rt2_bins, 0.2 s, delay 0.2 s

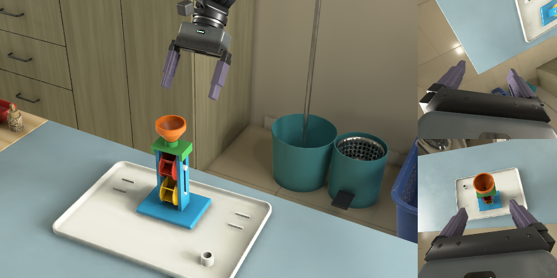R 311 -321 249, 62 3 -78, 7 -100 1, 94. L 372 174 280, 5 -26 -96, -56 -80 19, 94. Camera 1169 204 786, -73 -41 -55, -49 87 0

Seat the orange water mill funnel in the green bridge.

0 125 128 130 128 128 128 0 128 128 128 128 128 128 0
